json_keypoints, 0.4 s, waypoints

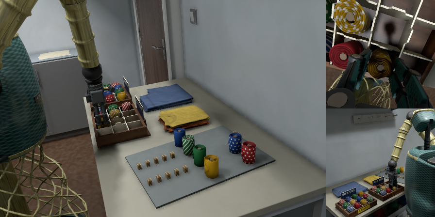R 419 86 85, 0 0 -100, 27 -96 0, 48. Base. Camera 721 -1089 630, -1 91 -41, 100 -3 -9
{"arm": {"points": [419.1, 85.9, 204.9, 409.6, 118.5, 84.9, 427.8, 53.0, 84.9]}, "base": [0.0, 0.0, 0.000]}

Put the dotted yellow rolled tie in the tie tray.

{"arm": {"points": [418.5, 85.4, 201.5, 407.7, 125.1, 81.4, 430.0, 45.2, 81.7]}, "base": [0.2, 0.0, 0.000]}
